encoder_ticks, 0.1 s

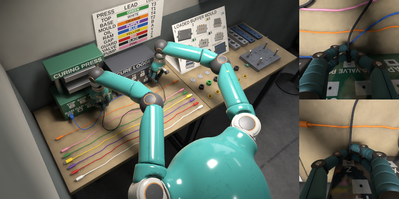R joints 120 57 -83 68 99 -86 -59, 650 -210 48, 4 2 -100, -11 99 1, 5, tips 0 -11 145, 12 11 146, -12 12 146. L joints 143 -10 126 69 76 80 59, 646 144 47, 6 0 -100, 10 100 1, 5, tips 0 11 145, 12 -11 147, -12 -12 147. Torso joints 343. Base. Camera -78 385 1025, 50 -38 -78, -56 -83 5
3409,2698,1101,2823,3179,1074,1376,5,0,-11,145,12,11,146,-12,12,146,3675,1934,3485,2831,2911,2953,2720,5,0,11,145,12,-11,147,-12,-12,147,343,0,0,2048

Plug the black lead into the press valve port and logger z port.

3409,2690,1102,2806,3178,1072,1367,0,0,11,133,12,-7,138,-12,-7,138,3668,1943,3482,2810,2910,2955,2730,0,0,-14,132,12,8,138,-12,8,138,343,0,0,2048
